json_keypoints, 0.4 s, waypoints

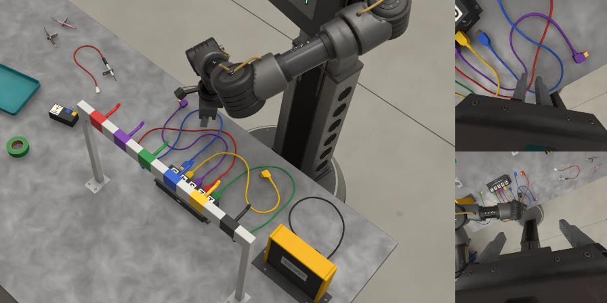R 368 -120 603, 0 0 -100, 0 -100 0, 110. L 361 -29 63, 11 -3 -99, -62 -78 -5, 18. Camera 1079 838 1668, -37 -39 -84, -77 63 5
{"right": {"points": [368.1, -120.2, 722.8, 367.9, -55.1, 602.9, 367.8, -185.1, 602.8]}, "left": {"points": [348.1, -26.0, 182.6, 349.6, -43.9, 62.4, 372.9, -14.3, 64.2]}}

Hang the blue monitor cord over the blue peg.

{"right": {"points": [367.6, -120.1, 722.7, 367.5, -55.0, 602.7, 367.4, -185.0, 602.6]}, "left": {"points": [296.3, -63.5, 184.6, 280.1, -72.0, 64.5, 314.5, -56.5, 64.7]}}
